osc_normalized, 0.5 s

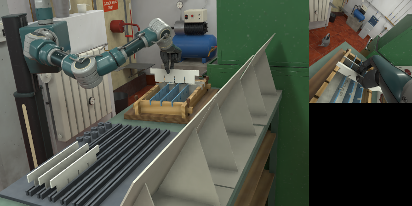R 611 -123 157, 0 5 -100, 29 96 5, 0, tips 15 39 124, 24 53 125, 6 54 125, -10 43 56, -22 42 51. Base. Camera 719 -1637 551, -11 94 -34, 99 9 -7

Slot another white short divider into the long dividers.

[0.015, 0.008, -0.094, -0.034, -0.032, -0.041, 0.99, 0.000, 0.000, 0.000, 0.000, 0.000, 0.000, 0.000, 0.000, 0.000, 0.000, 0.000, 0.000, 0.000, 0.000, 0.000, 0.000, 0.000, 0.000]
